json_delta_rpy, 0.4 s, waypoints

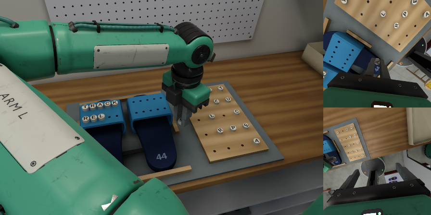R 488 -186 400, 0 0 -100, 0 -100 0, 110. L 493 175 113, -1 0 -100, -86 -51 1, 15. Camera 75 304 565, 71 -13 -69, -15 -99 3

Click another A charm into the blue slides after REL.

{"right": {"position": {"x": -0.1, "y": 0.5, "z": 0.0}, "rotation": {"roll": 0.0, "pitch": -0.1, "yaw": 0.0}}, "left": {"position": {"x": 44.5, "y": 135.5, "z": 14.2}, "rotation": {"roll": 0.1, "pitch": 0.0, "yaw": -17.3}, "grip": 0.00}}
